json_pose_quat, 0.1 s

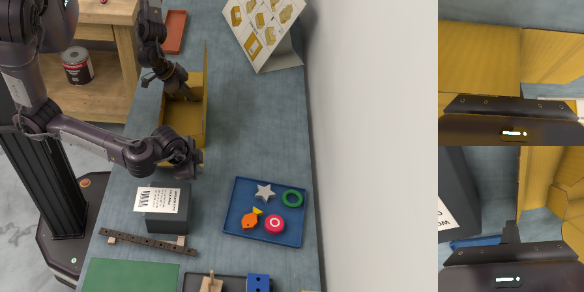R 424 -239 60, 36 25 -90, 2 96 27, 0. L 421 103 22, 59 -6 -80, 10 100 0, 3. Base. Camera 405 -955 1020, 7 64 -77, 100 -8 2
{"right": {"position": [0.424, -0.239, 0.060], "rotation": [0.178, 0.037, 0.974, 0.133], "gripper": 0.000}, "left": {"position": [0.421, 0.103, 0.022], "rotation": [0.314, 0.048, 0.948, -0.014], "gripper": 0.003}, "base": [0.000, 0.000, 0.000]}

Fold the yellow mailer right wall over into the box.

{"right": {"position": [0.427, -0.239, 0.059], "rotation": [0.177, 0.037, 0.975, 0.133], "gripper": 0.015}, "left": {"position": [0.423, 0.105, 0.021], "rotation": [0.313, 0.048, 0.948, -0.013], "gripper": 0.000}}
